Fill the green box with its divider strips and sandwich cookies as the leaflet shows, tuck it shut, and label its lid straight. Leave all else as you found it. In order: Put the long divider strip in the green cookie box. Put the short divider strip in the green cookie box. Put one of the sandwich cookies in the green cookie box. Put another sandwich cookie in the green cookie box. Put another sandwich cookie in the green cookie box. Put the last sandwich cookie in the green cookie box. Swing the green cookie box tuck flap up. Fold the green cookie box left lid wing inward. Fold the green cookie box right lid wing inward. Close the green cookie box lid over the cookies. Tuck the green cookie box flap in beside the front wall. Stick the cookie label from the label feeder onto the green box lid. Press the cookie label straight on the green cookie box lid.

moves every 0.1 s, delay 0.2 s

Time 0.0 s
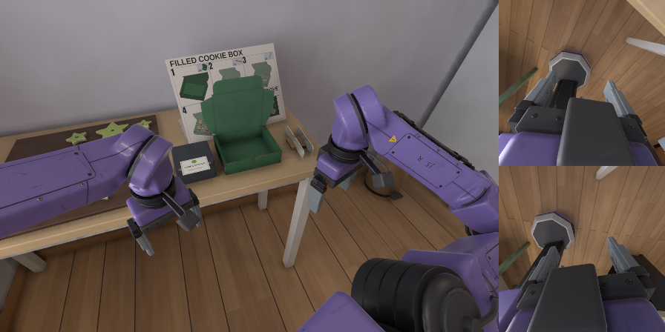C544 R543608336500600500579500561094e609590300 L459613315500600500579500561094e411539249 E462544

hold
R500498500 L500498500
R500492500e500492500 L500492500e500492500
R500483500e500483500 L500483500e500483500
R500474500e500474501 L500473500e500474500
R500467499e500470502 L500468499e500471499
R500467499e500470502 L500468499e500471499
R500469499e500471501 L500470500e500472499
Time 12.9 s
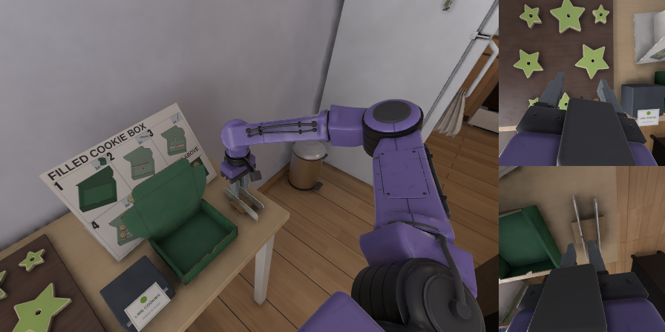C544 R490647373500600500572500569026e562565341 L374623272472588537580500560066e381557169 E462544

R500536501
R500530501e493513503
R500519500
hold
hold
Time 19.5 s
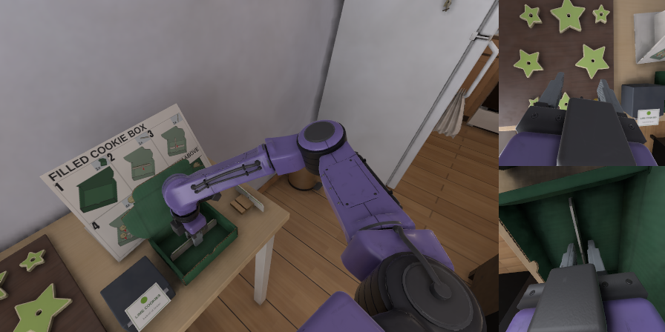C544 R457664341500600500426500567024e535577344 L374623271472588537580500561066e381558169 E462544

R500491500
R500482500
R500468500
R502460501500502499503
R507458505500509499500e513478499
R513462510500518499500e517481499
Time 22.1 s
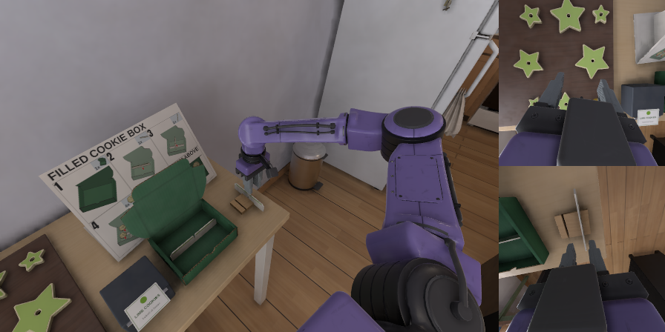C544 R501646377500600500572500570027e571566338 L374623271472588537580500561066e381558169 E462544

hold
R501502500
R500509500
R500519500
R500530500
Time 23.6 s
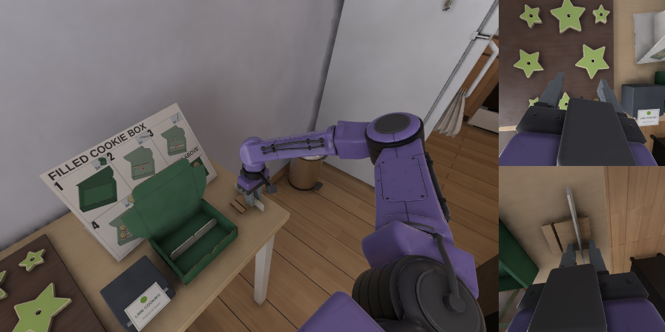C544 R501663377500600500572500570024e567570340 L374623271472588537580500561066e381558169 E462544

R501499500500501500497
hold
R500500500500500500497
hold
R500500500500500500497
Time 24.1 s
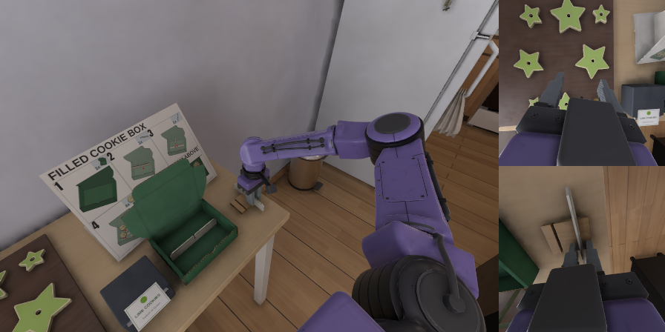C544 R502662377500600500572500569016e567570340 L374623271472588537580500561066e381558169 E462544

hold
R500499500500500500497
R500500499
R500500499500500500497
hold
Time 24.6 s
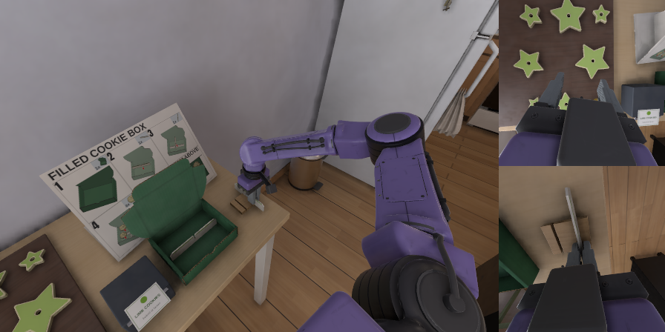C544 R502662377500600500572500569009e567570340 L374623271472588537580500561066e381558169 E462544

R500500500500500500497
hold
hold
R500491500500500500507
R500481500
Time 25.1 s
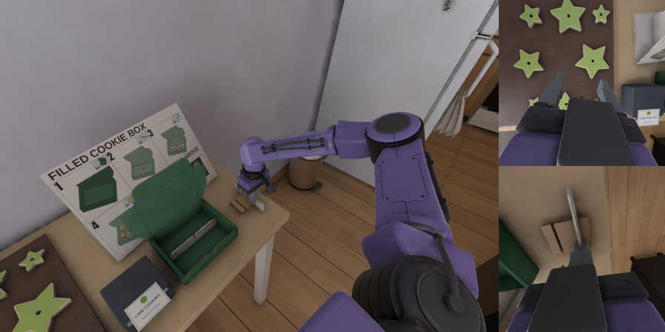C544 R502662377500600500572500570002e567570340 L374623271472588537580500561066e381558169 E462544

R500467500
R499458498e513491494
R492455492500500500500e509489495
R483459482500499500500
R470473469500498500500
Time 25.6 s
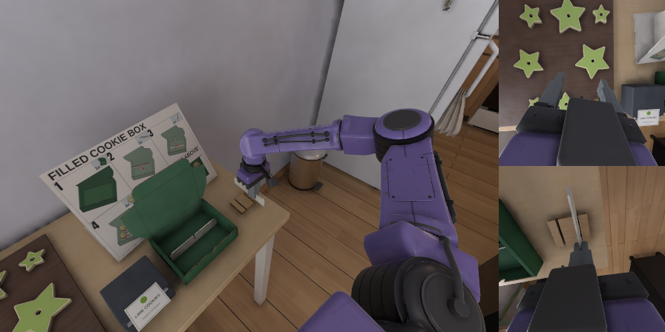C544 R501649376500600500572500569002e571567338 L374623271472588537580500561066e381558169 E462544

R460487458500497500500
R453498452
R452501450500497500500e464490508
R452502450e460493508
R452504450499497500500e458493506
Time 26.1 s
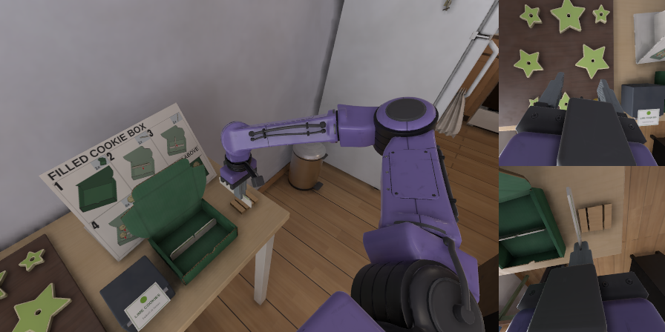C544 R485642359500600501570499572002e562560340 L374623271472588537580500561066e381558169 E462544

R454508454499498501500e454496505
R457513459e455499503
R465514469500499501500e461501501
R474514478e470503500
R485509488e483504500
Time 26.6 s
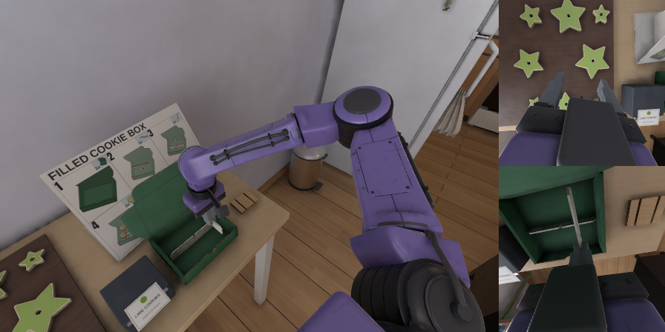C544 R466646340501600500568499574002e543559342 L374623271472588537580500561066e381558169 E462544

hold
hold
hold
hold
R500506501
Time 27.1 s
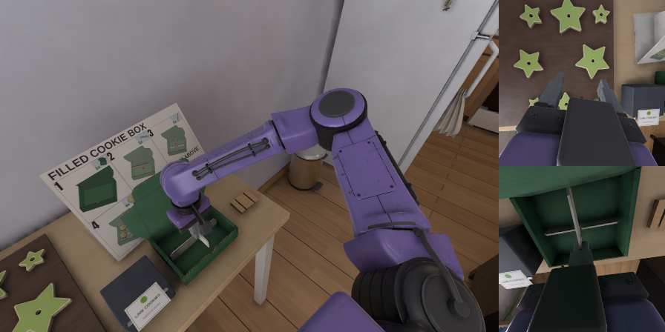C544 R462649337500600500567500574002e538560342 L374623271472588537580500561066e381558169 E462544

R500512502500501500500
R500518502
R500520501
R500520500
R500518500
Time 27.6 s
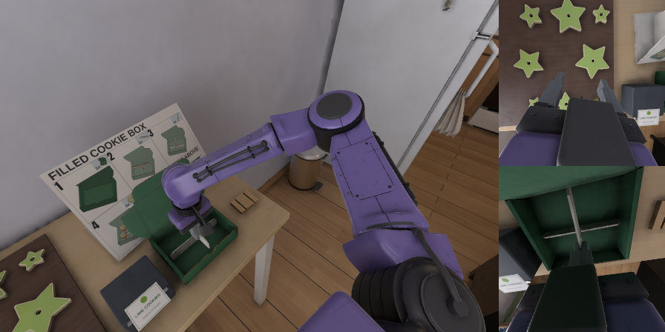C544 R462653338500600500568500573002e537562342 L374623271472588537580500561066e381558169 E462544

R500516500
R500514500
R500513500e497509501
R500512500e498509501
R500508500
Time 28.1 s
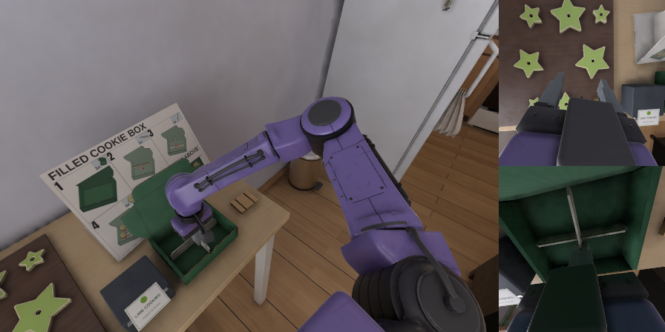C544 R462660338500600500568500573002e535565343 L374623271472588537580500561066e381558169 E462544

R500504500
hold
hold
E506500
E525500
E554501
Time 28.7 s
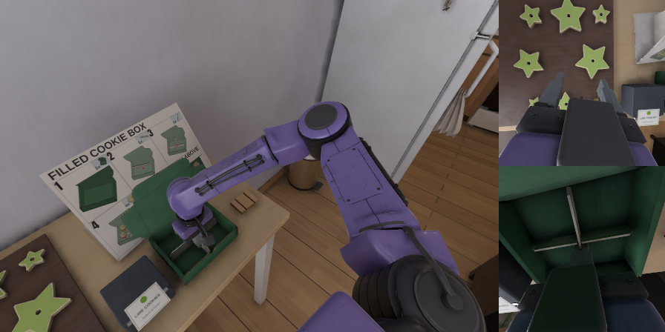C544 R462662338500600500568500573002e535566343 L375623272472588538580500560066e381558169 E463544

E588501
E620502
E645502
E661502
E668502
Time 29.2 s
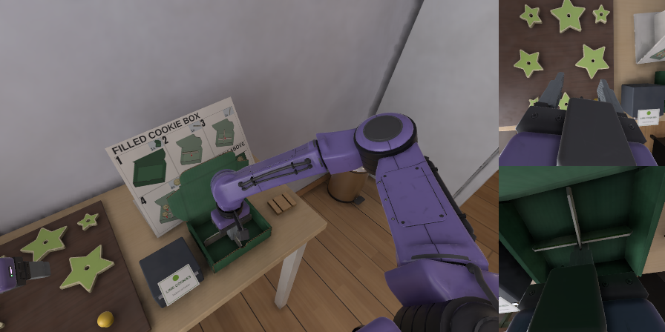C544 R501662344500600500589500545002e571566323 L397622312486588545596500529066e367557213 E483544

E665502
E651502
E629501
E598501
E563501
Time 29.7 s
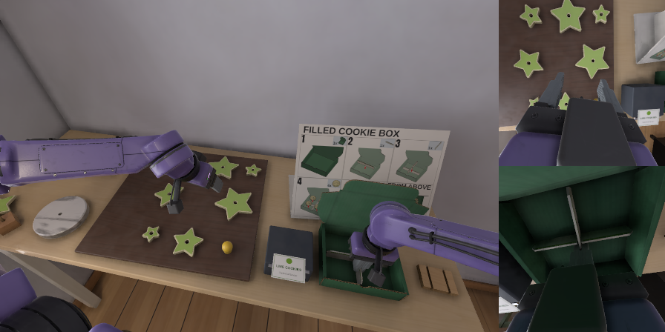C545 R583662305500600500594500466002e616566240 L489622360524588541587500450066e397557314 E530545

hold
hold
hold
hold
hold
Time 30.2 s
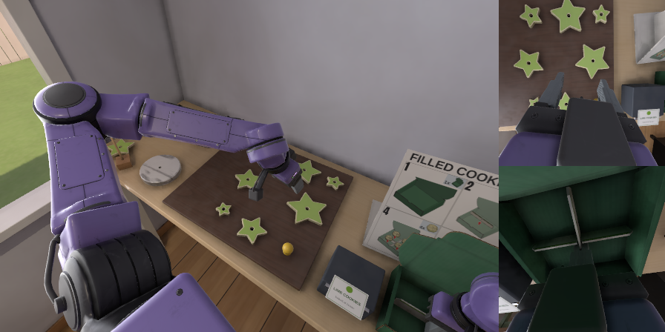C545 R601662278500600500581500441002e614566206 L525622358534588532569500428066e424557339 E546545

hold
R500501500500500500518 L494497504500497500500
R500499500 L485493510500492500500
R500491500 L472488519500486500500e477532493
R500480500 L461483526500480500500e472549491
R499467500 L448479533500474500500e471560486
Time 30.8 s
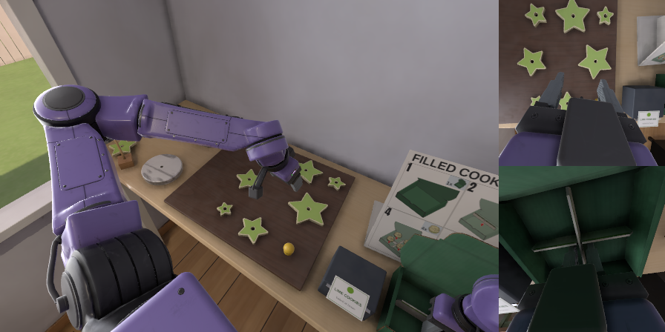C545 R601661278500600500581500441020e614566206 L519620362531588536576500435066e420561338 E546545

R500457499 L438476538500470501500e475554483
R503451495 L431473538500467501500e478545480
R508450489500500500540 L427473535500466501500e482535480
R518448477500501500540 L425473529501466501500
R528448466502501499540 L423475523501467501500
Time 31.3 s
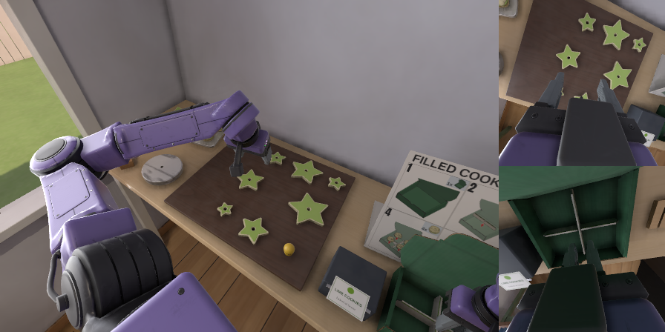C545 R602644277500600500581500441022e614557200 L496610375515588544595499469066e409584330 E546545

R537452458507504494512e497493431 L421476515500468502500e483512478
R542461455513506488500e494507419 L419477509500468502500e479500474
R541473458519509483500 L419477502500469502500e475490470
R538483463521511480500 L419478497500470501500e473484465
R531491472520510481500 L418479494500471501500e473481462
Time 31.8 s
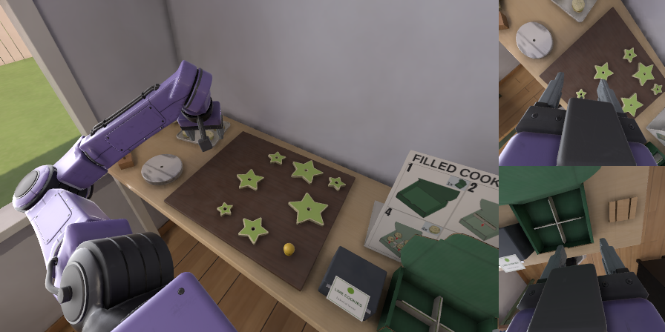C545 R618625259515597517576500435066e612556171 L459599382491588546598499520066e401590320 E546545

R524494479517509484500 L419480493500472501500e475475460
R514497488511505490500 L425482493500475502500e479472462
L436483494500478502500e482470464
L451487495500483501500e488474472
L465490497500488501500e493480481
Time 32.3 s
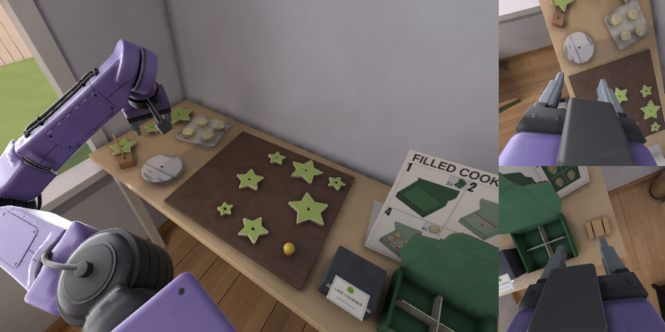C545 R626622252534588533569500428066e606568151 L427591379475588539584500554066e391580303 E546545

L481495498500493501500e496488489
R501500500
hold
hold
hold
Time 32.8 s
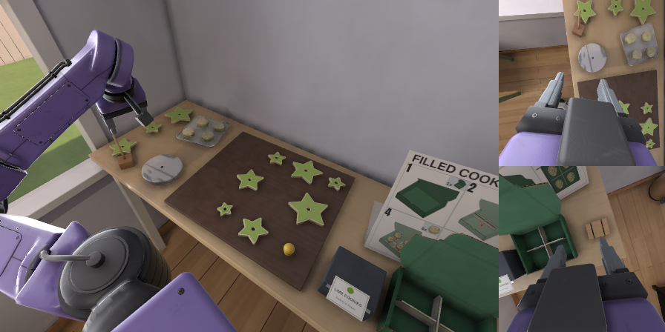C545 R626623252534588532569500428066e605568151 L420590378471588537579500561066e389576298 E546545

hold
B500500496
B500500490
B500500480
R500500500 L500499500 B500500472
R500500499 L501499500 B500500464
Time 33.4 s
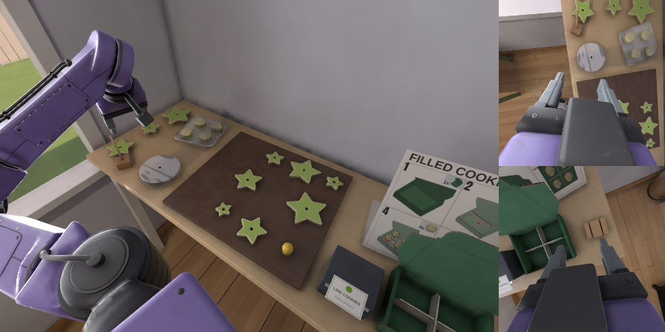C545 R626623252534588532569500428066e606568151 L420590378471588537579500561066e389576298 E546545

B500500457
L501500500 B500500450
R501500499 L501500500 B500500443
R501500499500501500500 B500500437
B499500431
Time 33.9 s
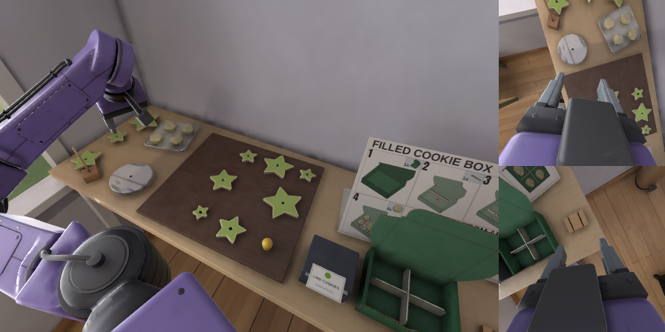C545 R626623252534588532569500428066e607568153 L420590378471588537579500561066e387575296 E546545

L501500500 B499500426
B499500420
L501500500 B500500416
R500500499 B499500414
B499500412
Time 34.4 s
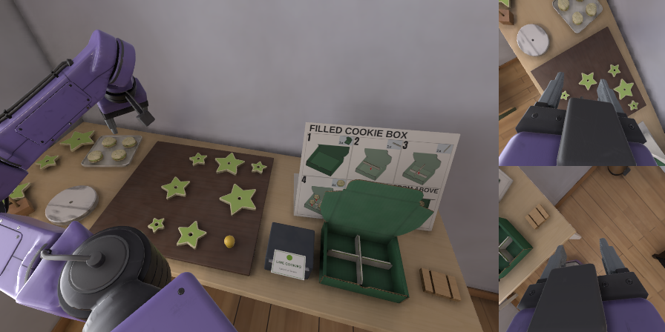C545 R626623252534588532569500427066e608568154 L421590379471588537579500561066e387575295 E546545

R500500499 B499500409
B500500407
B499500408
L500499500500501500500 B499500409
B499500410
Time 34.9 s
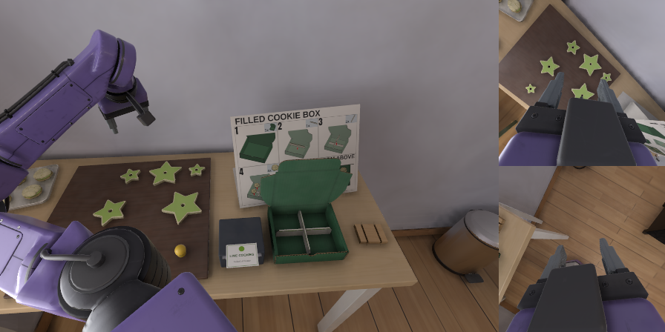C545 R626623252534588532569500427066e607568154 L421590379471588537579501561066e387575295 E546545

B499499411
L500500500 B499499414
B499499418
B500499422
B499499427
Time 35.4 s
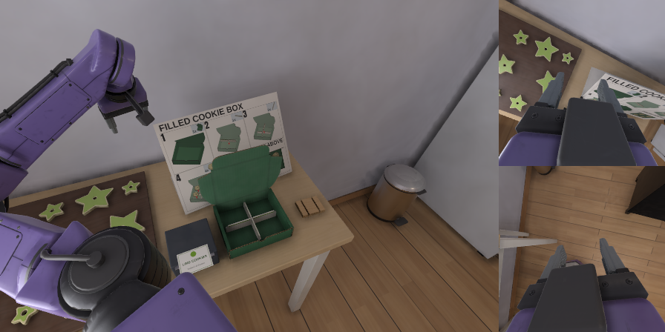C545 R626623252534588532569500427066e605568150 L421590379471588537579500561066e389575298 E546545

B499499432
L499500499 B499499439
R499499500 B500499444
R500500501 B499499452
B499499459
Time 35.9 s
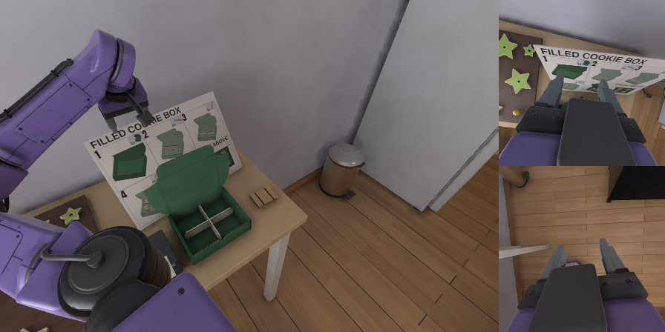C545 R626623252534588532569500427066e606568152 L421590379471588537579500561066e388575296 E546545

R500500501 L499500500 B499499467
B500499475
B499499484
R499500501 L498500499500499500500 B499499492
B494499497
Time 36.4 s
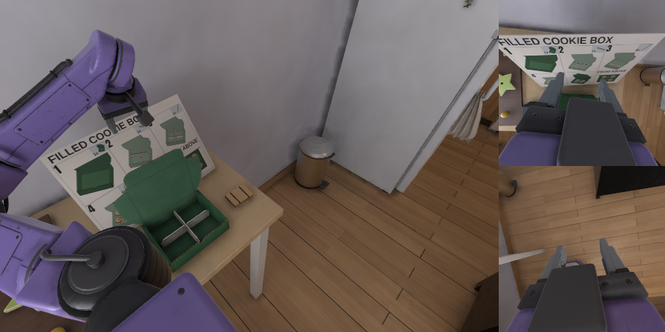C545 R626623252534588532569500427066e605568151 L421589378471588537579501561066e389575298 E546545

B483499499
R499499500 B468499498
L496499497 B454500492
R496497496501499499500 B443501488
B437501489
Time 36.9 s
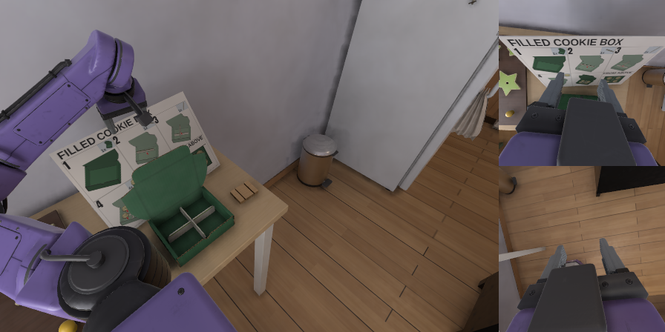C545 R626623252534589532569500427066e607568152 L420590378470588537579501562066e390575298 E546545

B436501491
B441501492
B449502492
B462502493
L503500502500500500500 B477502495
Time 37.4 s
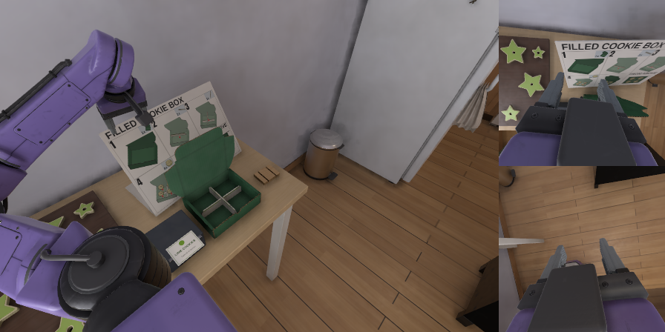C545 R626622253534588533569500428066e608568153 L420590378471588537579500561066e391576299 E546545

B491501501
R504502503 B499501510
B501501525
R500500502 L499501501 B501501539
B500501551
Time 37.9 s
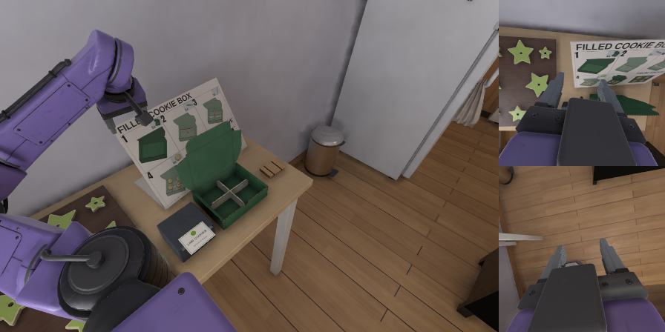C545 R626623252534588533569500428066e603568148 L420589378471588537579501561066e389575298 E546545

L495500498 B500501561
L498500499 B500501569
R501500501 B501501576
B501501581
R500500501 B500501584
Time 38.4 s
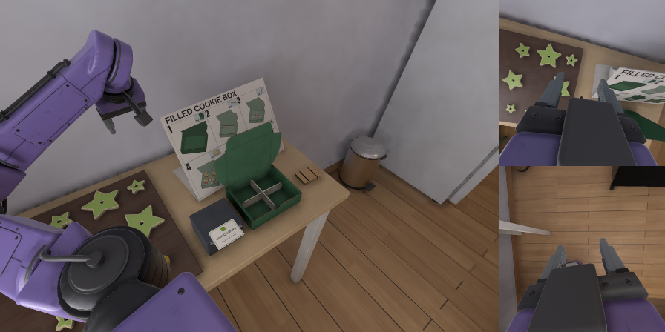C545 R626623253534588533569500428066e603568148 L420590378471588537579500561066e391576300 E546545

B500501585
L498500499 B500501583
B500501580
B500501574
B500501567
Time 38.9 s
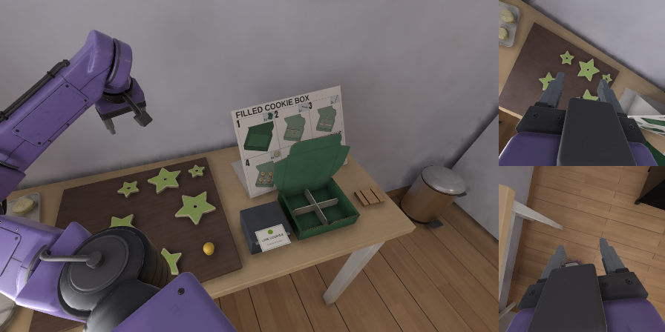C545 R626623253534588533569500428066e606568151 L420590378471588537579500561066e389576297 E546545

L501499500 B500501557
B500501546
R500500499 B500501534
L502500500 B500501521
R501500498
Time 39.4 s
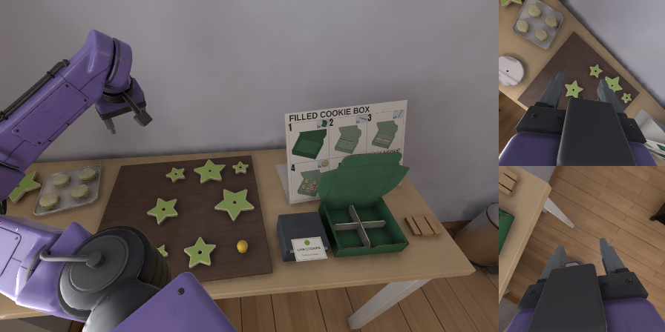C545 R626623253534588533569500428066e605568150 L420590378471588537579500561066e389576298 E546545

R501500498 L503500500
hold
hold
hold
L493505501500499500500e499500496
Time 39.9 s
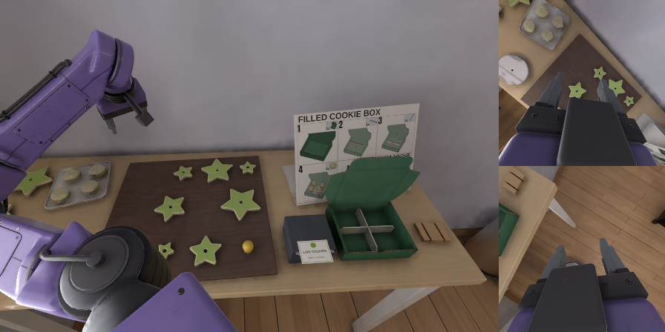C545 R626623252534588533569500428066e605568151 L420590378471588537579500561066e389576298 E546545

L485512502500498500500e497499489
L472523503500495500500
L460531504500493500500
L448540506500491500500
L440546508500490500500
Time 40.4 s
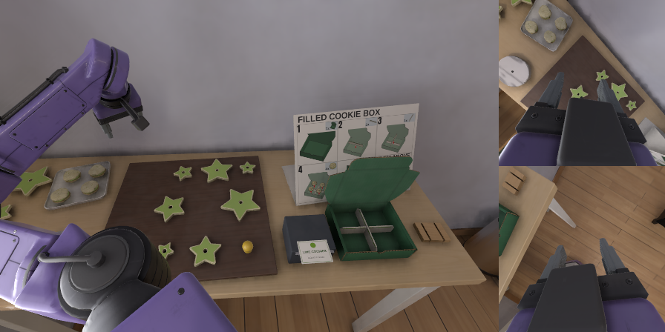C545 R626623252534588533569500428066e605568151 L410598380469588535575500566066e387577293 E546545

L437551508500489500500
L436552508500489500500
L436552507500489500500
L437552507501490500500
L442551506501492500500e504524498
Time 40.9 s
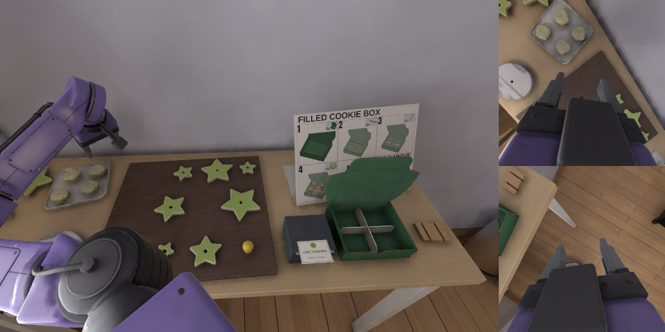C545 R626623252534588533569500428066e605568151 L386617383464589530565500576066e387586286 E546545

L448550506501494500500e505524502
L455549506500496500500e506523505
L461546506
L471537504e504511505
L480527503e501502503
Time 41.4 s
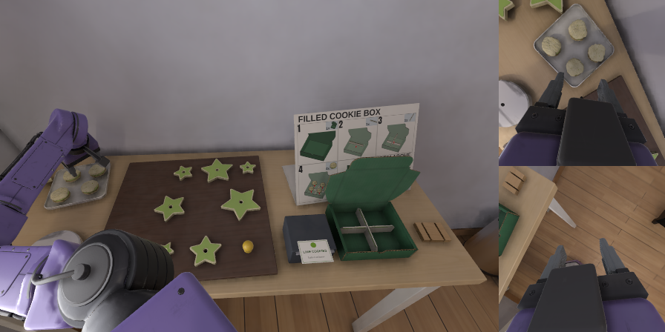C545 R626622252534588533569500428066e605568151 L362641386462589526557500582066e390595287 E546545

L489514501
hold
hold
L500500500
hold
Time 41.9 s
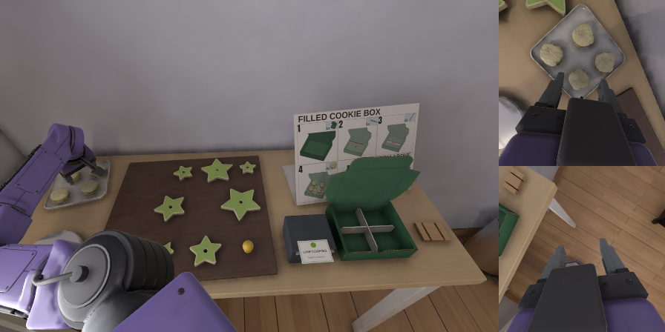C545 R626622252534588533569500428066e605568151 L358646386462589527558500582066e390596288 E546545

L500502500
L498508501
L497518500
L496529501
L497535500e502504503
L497533501e502503504
